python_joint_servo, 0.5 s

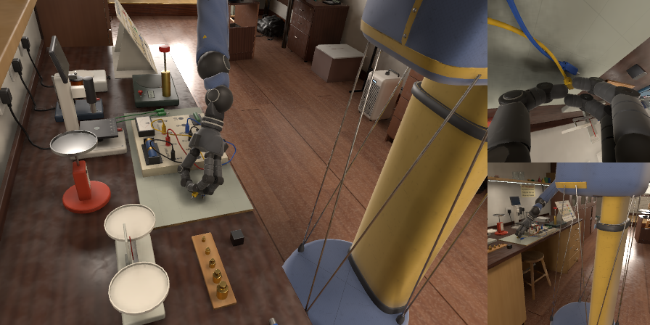R joints 71 35 -123 108 -9 -27 16, 642 12 793, 33 52 -79, -56 78 28, 0, tips 0 -13 159, 15 14 161, -15 3 157. Torso joints 892. Base. Camera 733 730 1431, -24 -77 -59, -97 23 9
arm.servo_j([1.232, 0.616, -2.140, 1.881, -0.149, -0.480, 0.287])
arm.gripper.move(0.000)
arm.move_thumb(0.000, -0.013, 0.159)
arm.move_index(0.015, 0.014, 0.161)
arm.move_middle(-0.015, 0.003, 0.157)
torso.move(0.892)
base.move(0.000, 0.000, 0.000)

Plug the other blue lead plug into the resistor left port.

arm.servo_j([1.261, 0.626, -2.138, 1.913, -0.174, -0.488, 0.312])
arm.move_thumb(0.000, -0.003, 0.153)
arm.move_index(0.015, 0.000, 0.154)
arm.move_middle(-0.015, 0.001, 0.156)
